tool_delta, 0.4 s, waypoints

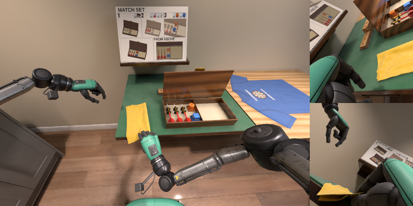R -71 491 282, -43 47 77, -22 -89 41, 0, tips 15 36 127, 17 50 125, 6 45 63, -10 42 56, -22 42 51. L -277 380 423, 22 97 13, -81 26 -52, 10, tips 15 -29 124, 15 -65 126, 7 -43 74, -10 -40 66, -21 -39 60. Base. Head 0 39. Camera 512, 0 69 72, 100 0 0

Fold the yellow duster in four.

R496526498524500500500t501526492i503483493m500500500r501499501l500500500 L500500500500500500499t500500501i500500500m500500500r500499500l500500500 B500499500
